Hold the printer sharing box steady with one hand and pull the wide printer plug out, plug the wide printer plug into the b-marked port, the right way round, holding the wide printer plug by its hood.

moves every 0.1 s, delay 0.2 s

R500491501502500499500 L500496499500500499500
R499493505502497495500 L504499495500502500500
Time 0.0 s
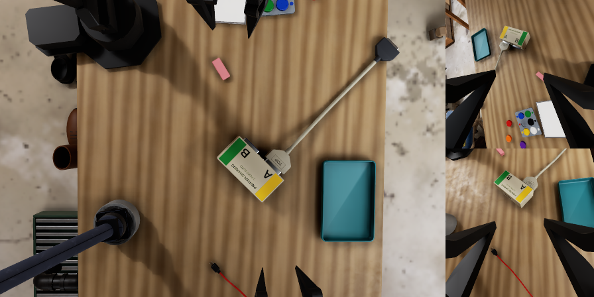C593 R529674184488583555599512502066 L505652295514581443411535528066

R498495513501491490500 L510503489500505502500
R495497521500483482500 L519510481500508505500
R493499530499475476500 L526517473500511508500
R491500534498470471500 L530522467501513509500
R490501537498468469500 L531525464501513510500
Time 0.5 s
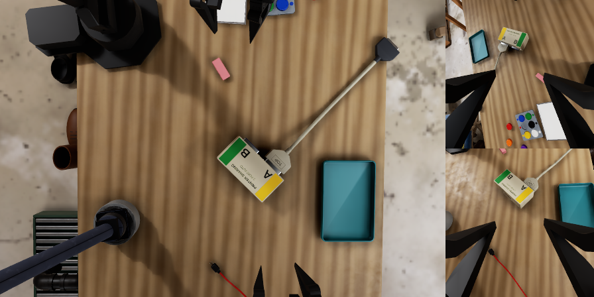C593 R529674186490584554599505509066 L507653292510581443411533531066

R489501537498467468500 L531526463501513509500
R490501538497467468500 L531527463502512508500
R490501537497466469500 L531527462502511506500
R491502537497466469500 L530528462502510505500
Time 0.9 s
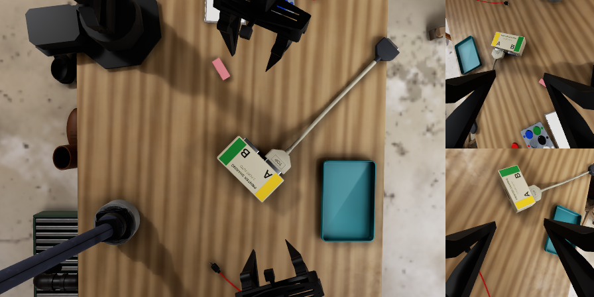C593 R526677195500588548588478542066 L515661283492582443413522543066

R492502537496466469500 L530528462502509504500
R493503536496467468500 L530529463502509504500
R493503536495467468500 L530529463502508503500
R493504535495466469500 L529530463502508502500
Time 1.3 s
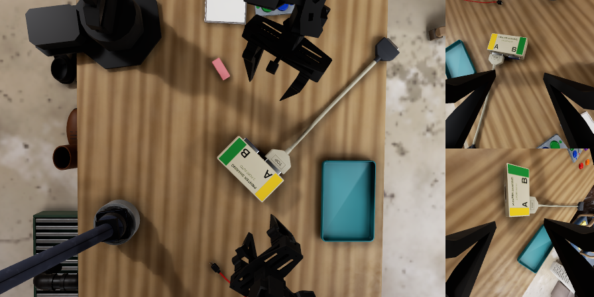C593 R523680205511589545556457571066 L523671272480582447417514554066

R494505534494466469500 L528530463502507501500
R495506533494466469500 L527530463502507500500
R496507532493467469500 L526531463502506500500
R496507532492467469500 L525533463502506499500
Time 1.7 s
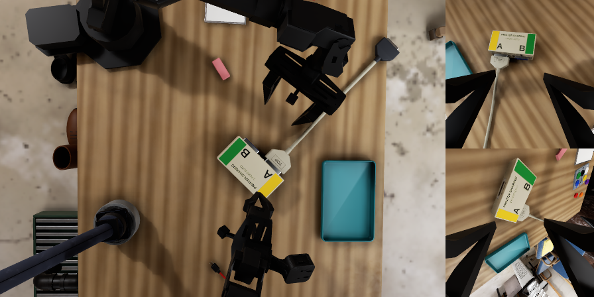C593 R521684215523587544512453587066 L532681261471583451421509561066

R497509531491468469500 L523535463502505499500
R499511530490468470500 L521536464502505499500
R501512527490470471500 L516535468502504500500
R503513524491472474500 L512533473502504500500
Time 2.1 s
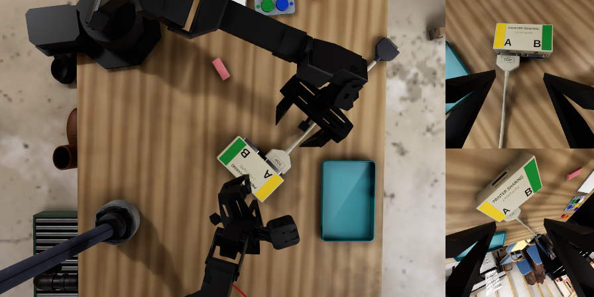C593 R520689223535583545466466588066 L539692251467584456425506566066

R504511521492477479500 L507528479501503500500
R504509518494483484500 L505521485501502500500
R503504514497489489500 L503512489
R502499510 L503504493500501499500
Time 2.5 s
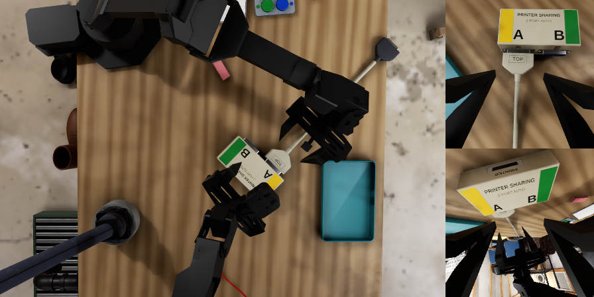C593 R521696229543578546435491575066 L542705243464584460428502569066

hold
hold
hold
R501491505 L503495497
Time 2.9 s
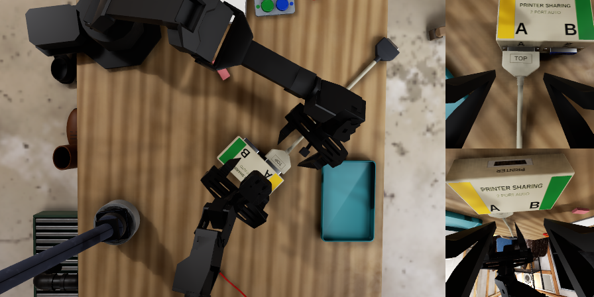C593 R522700231545577546428500570066 L542709241462584461429500570066

R506498502501501498500 L501504499500498500500
R511506498500502497500 L499512500502497502500
R514514496500503496500 L495513496501497501500
R514518495499503496500 L490509489
R511519496 L488499483499499498500
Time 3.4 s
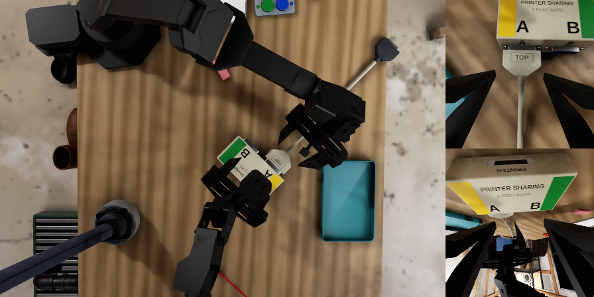C593 R522701231546576546428501570066 L542710241462584462428500570066

R507516497 L487490480498499497500
R503515496499502500500 L489484482
R499517494498502502500 L493479485
R498517492497503503500
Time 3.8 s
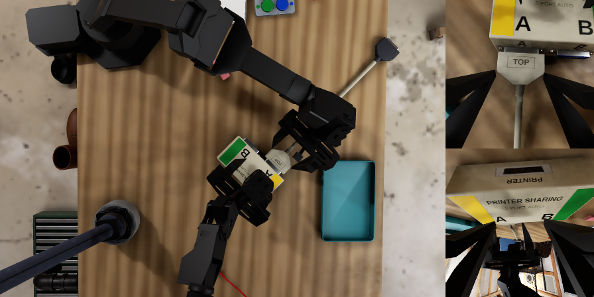C593 R526707230550575543431505572066 L539716238461584462427497568066

R496522491496503503500
R496525490495503504500
R495528489 L503475496497499495460
L503475496497500495460
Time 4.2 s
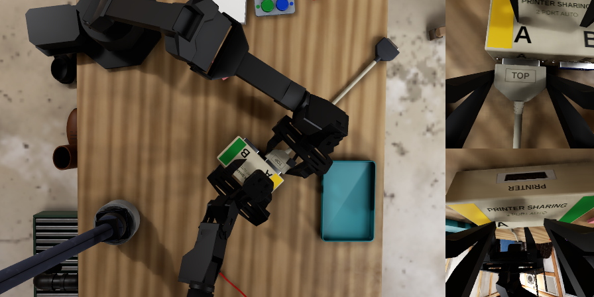C593 R526708229550576543431505572066 L536717235461584463427496568066

L503475495497500495460
L504475495497500495490
L504475495497500495490
L504475495497500495490
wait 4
R494534483493505506500 L511481505498498495500
R493539478491506507500 L518486514499496495500
R493541477491507508500 L523484521499493494500
L528481527499489493500
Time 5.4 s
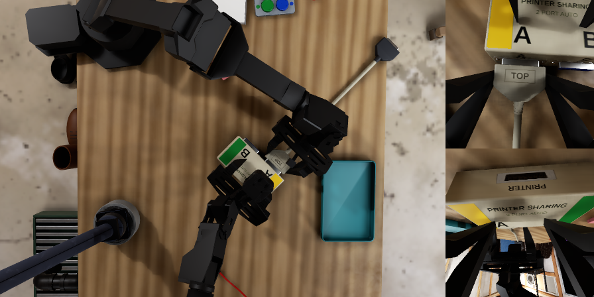C593 R526708229550575543431505572066 L536717235461584463427496568061

L531481531500488493500
L530482530501490493500
L520486516501499495500
R493541480 L508491501500507497500
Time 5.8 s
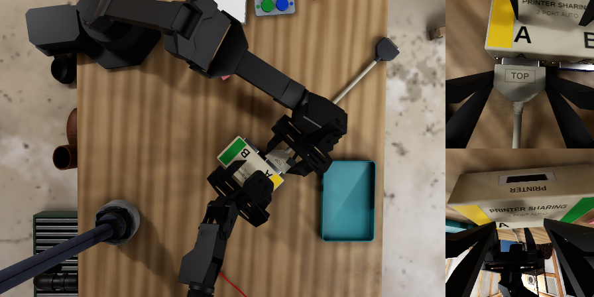C593 R526708228550576542432505573065 L536717235461583461425496566061

L506492498500509497500
L508492501499506497500
L521487520499494494500
L535482538500483492500
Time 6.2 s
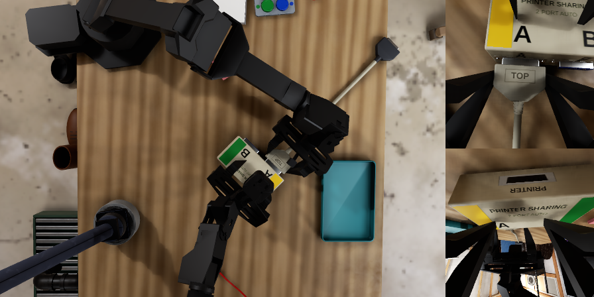C593 R526708228550576542432505573066 L536717235460584463428496569061

L539481543500481491500
L539482543502484491500
L540488543502490492500
L540494543502494494500
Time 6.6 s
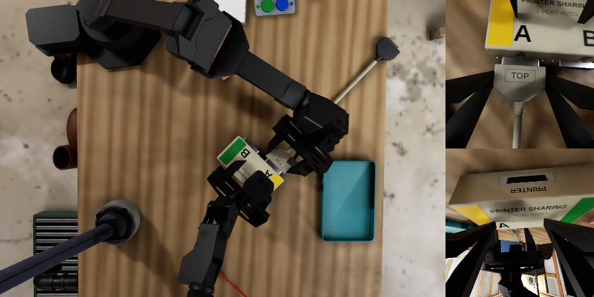C593 R526708228550576542432505573066 L536717236461584461426496567061

L540495544
L539495543502494494500
hold
L508494504
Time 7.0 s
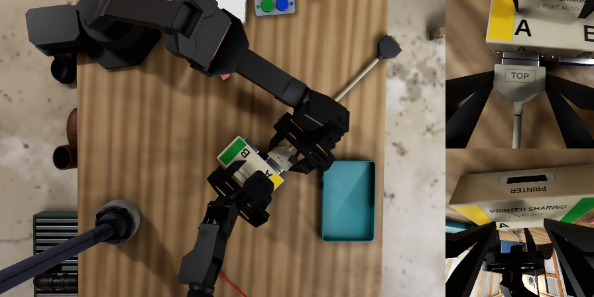C593 R526708228550576541432505573066 L540717240464585462424498565061

hold
hold
hold
R496500493498503503500 L498483501497502498500
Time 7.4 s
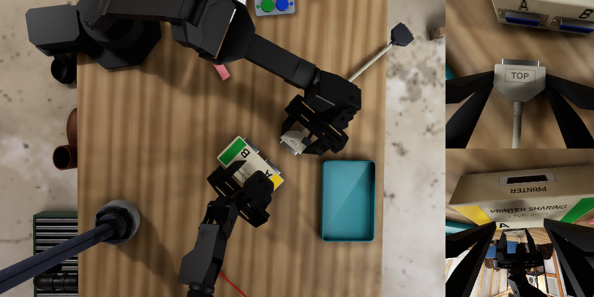C593 R526708228550576541432505573066 L545717247467587462422498562061

R495465501504500500494 L491474503496503498500
R485455500504499500500 L484473506495504498500
R472452497503498501491 L480469507494504498500
R460457495502498502500 L477470505494504497500
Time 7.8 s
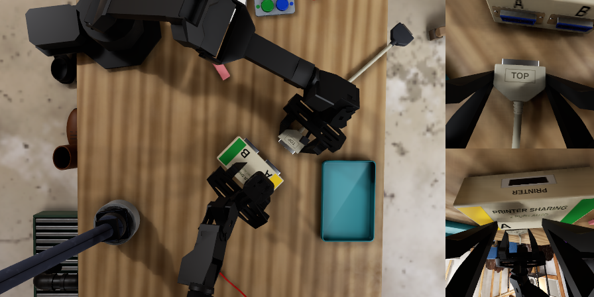C593 R525709227549578540432505573060 L543718248465586462423497564061

R454473493500499503492 L475474503495504497500
R457499495498499503500 L474477501
R465520499497499503500 L474478498497502496500
R481525506 L477479496497502496500
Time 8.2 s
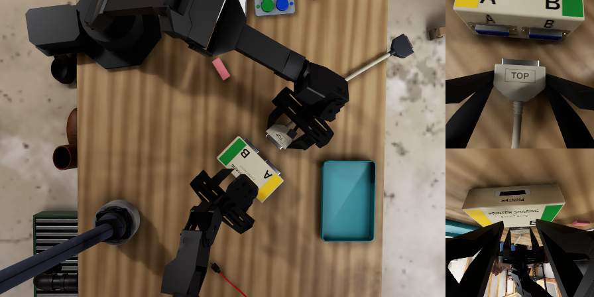C593 R514704225546580538431505572044 L535716251461584461426497567061

R495527510 L481480494
R504521512500500501500 L487481493
R508508514 L491481492
R508500512
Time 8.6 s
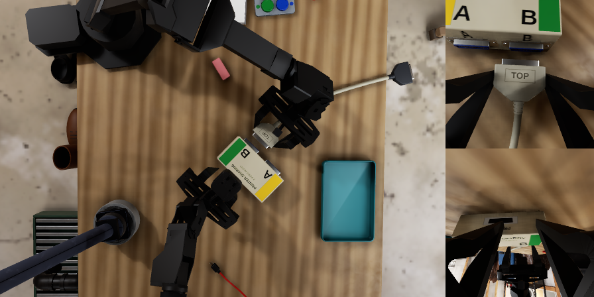C593 R508713226544583535431506572044 L528716251460583461428497569061

hold
hold
hold
hold
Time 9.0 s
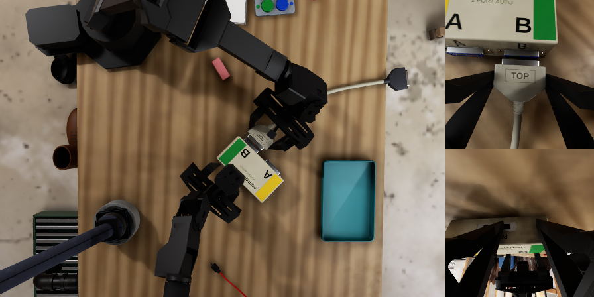C593 R509717227544583535431506572044 L525716250460583462428497569061

hold
L502481496498499496500
L501481495
L500481494498498497500
L499481493
L499480493
L499480493
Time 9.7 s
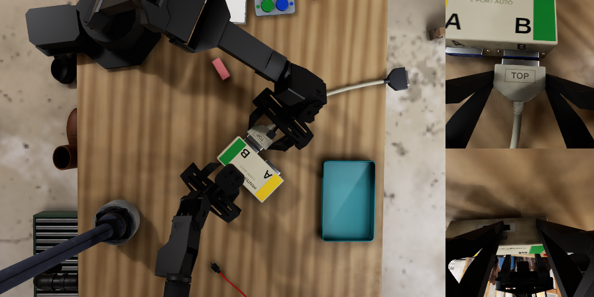C593 R509717227543583535431506572044 L525716250460583462428497569061

L500480493
hold
L501479493497500496500
hold
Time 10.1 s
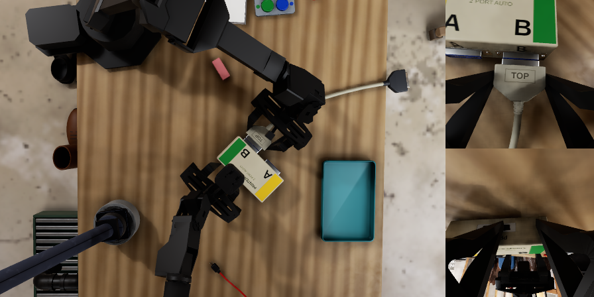C593 R509717228543583535431506572044 L524717250460583462427496568061

R504490506 L500480492
R508486505504500499500 L493483486497502498500
R514481504504501498500 L486486479497504499500
R520479503505502498500 L477486471496506500500
R527477503505503497500 L468485463496508502500
R533476502506505497500 L464482460495507502500
R537474502506508496500 L462479457495506503500
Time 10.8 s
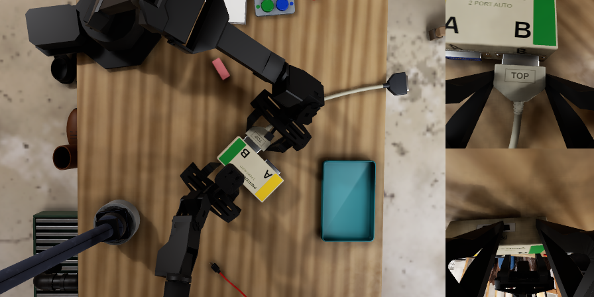C593 R509717228543583535431506572044 L524717249460583462427496569061

R538474502 L462478457
R538473503507507496500 L462479457
R536474504507502496500 L463483457495512502500
R534475505507498497500 L462487457495516502500
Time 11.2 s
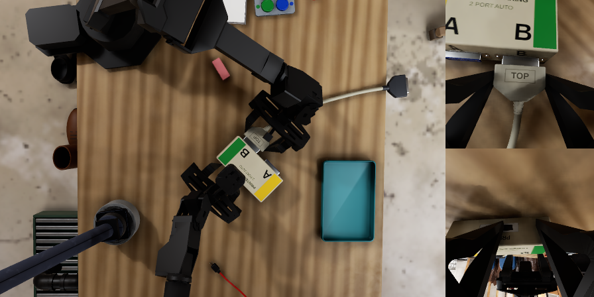C593 R510717227544583534432506573044 L523717249459583461426495567061

L462488457495517502500
L463488456495515502500
R532473502506504496500 L463486455495511502500
R531472503506506495500 L463484455494508502500
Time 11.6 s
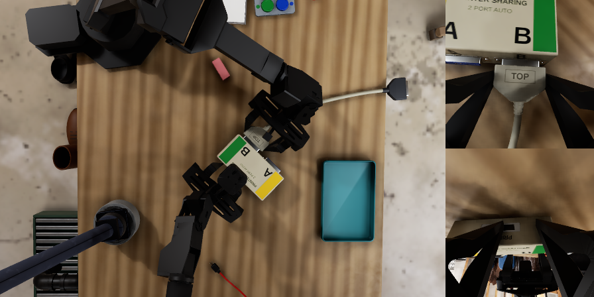C593 R511717228543583535431505572044 L523716249459583462427495568061

R531472503506505495500 L462485454494509502500
R530472504507504496500 L462487454495511503500
hold
L462485454495511503500
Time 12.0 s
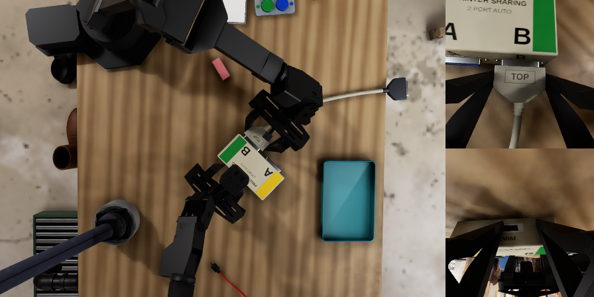C593 R512717227544583534431506572044 L523717249459583462427496569061

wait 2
R520476505506502498500 L475486468496508501500
R513480504504501498500 L488487480497505499510
R507481505504500499500 L497488490497502498500
R502480505 L506488499498500497500
R497474504 L513489507498498496500
R495467500505499498500 L513489508
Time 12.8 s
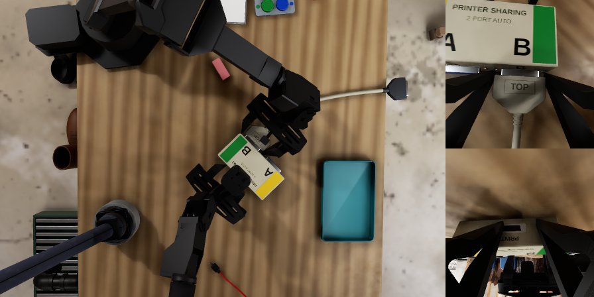C593 R512717227544583534432506573044 L521716247458583463428495570066

R492457493 L514487509
R492446487505499499522 L516481511499500497500
R494436486 L521466514498500496500
R497432486 L525449516498500495500
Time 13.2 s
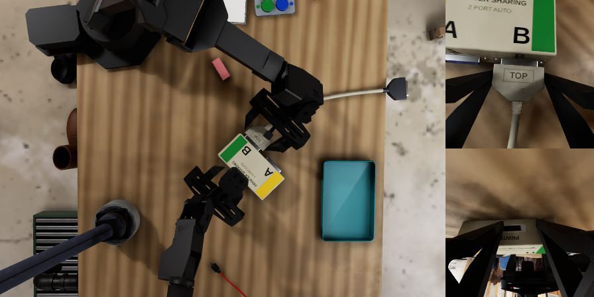C593 R511715225544583534431507572044 L523716250459583462427496568066

R500432487 L526435517
R502433488505501499500 L524423517498499494500
R503440488 L521421515
R504447489 L516428512
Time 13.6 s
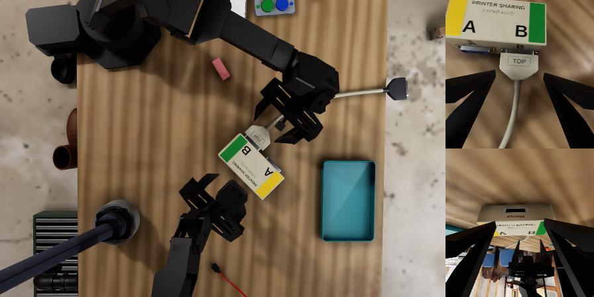C593 R510703220543583535431507572066 L529708255458583462427495569066

R503458492 L511444507
R503467495504500500500
hold
hold
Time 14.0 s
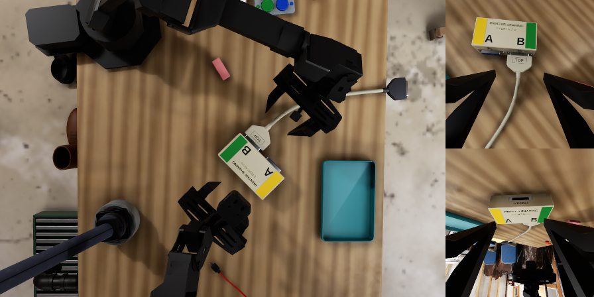C593 R510694217544583535431506572066 L533693259459583462427495568066

hold
hold
hold
hold
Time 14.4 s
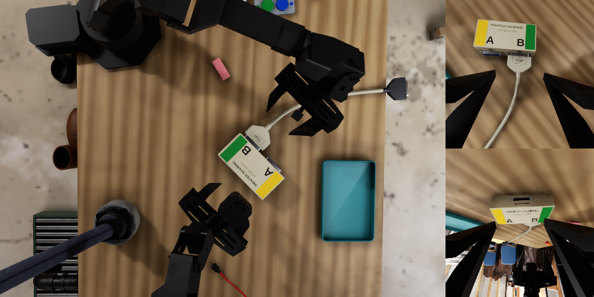C593 R510694217543584534431506572066 L533693259459583462427495568066

hold
hold
hold
hold
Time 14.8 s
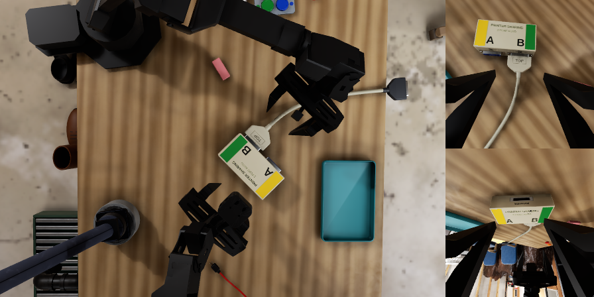C593 R510694217543584534431506572066 L533692259459583462427496568066

hold
hold
hold
hold
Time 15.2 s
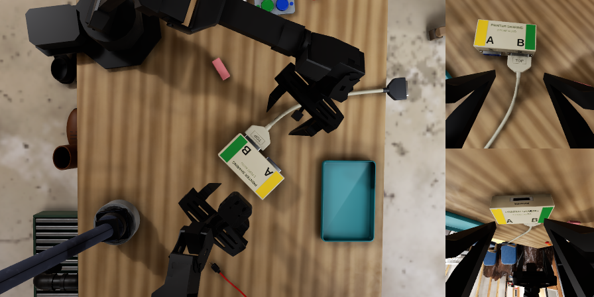C593 R510694217543584534431506572066 L533692259459583462427496568066

done
